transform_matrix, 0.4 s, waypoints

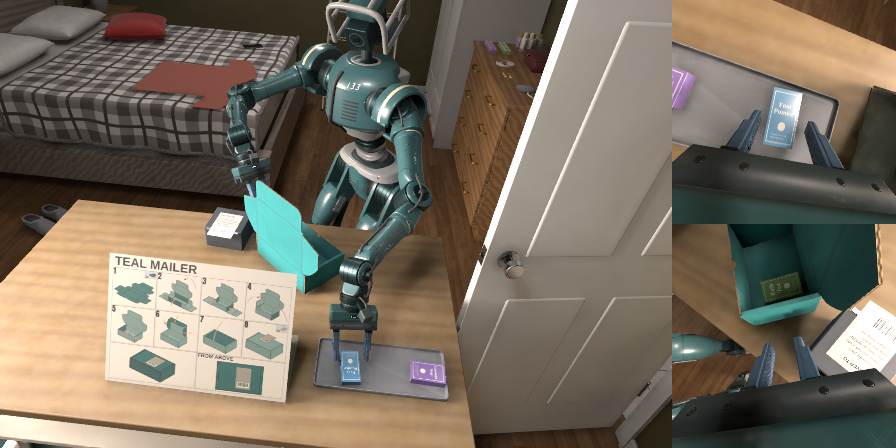R 467 78 124, -5 53 -85, 99 10 0, 28. L 542 660 47, 26 38 -89, 83 -56 0, 61. Base. Camera 1018 1156 973, -49 -62 -61, -81 58 7
right matrix: -0.090 0.994 -0.054 0.467 0.841 0.105 0.530 0.078 0.533 0.003 -0.846 0.124; gripper: 0.028
left matrix: 0.498 0.827 0.262 0.542 0.732 -0.562 0.385 0.660 0.465 0.000 -0.885 0.047; gripper: 0.061
base: 0.000 0.000 0.000

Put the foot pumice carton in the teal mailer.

right matrix: -0.090 0.994 -0.054 0.468 0.841 0.105 0.530 0.078 0.533 0.003 -0.846 0.124
left matrix: 0.498 0.826 0.263 0.542 0.731 -0.563 0.386 0.659 0.467 0.000 -0.884 0.022
base: 0.000 0.000 -0.001
